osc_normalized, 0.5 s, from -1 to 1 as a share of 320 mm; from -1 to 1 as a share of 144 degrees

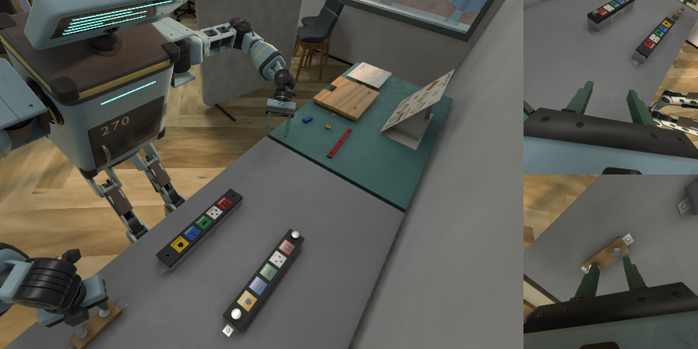R 439 -391 89, -4 3 -100, 39 92 1, 42. L 430 384 166, 38 -66 -65, -87 -49 -1, 60. Base. Camera 811 -338 805, -34 58 -74, 80 59 10

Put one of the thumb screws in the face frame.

[-0.004, -0.125, -0.060, -0.005, -0.012, 0.042, 0.24, 0.000, 0.000, 0.000, 0.000, 0.000, 0.000, -0.10, 0.000, 0.000, 0.000]
